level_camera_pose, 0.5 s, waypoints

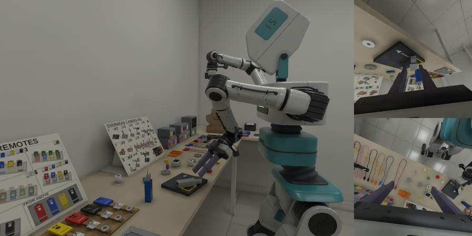R 220 35 1327, 0 100 0, -16 0 -99, 128. L 95 354 901, -70 64 -32, 42 0 -91, 41. Base. Camera 429, 0 12 99, 100 0 0
R555509582500600500484500401128 L524588475430564468542500409041 B500500500

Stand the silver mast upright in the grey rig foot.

L515596471428565475533500406041
